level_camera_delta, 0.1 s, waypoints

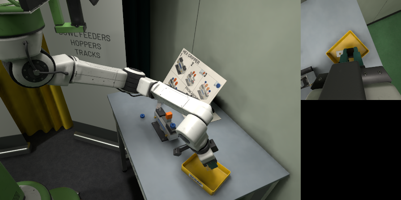R 242 646 451, 49 87 8, 16 0 -99, 19. Base. Camera 760, 1 61 79, 100 -1 0

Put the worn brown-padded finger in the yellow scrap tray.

R500516500500499500481 B500500500
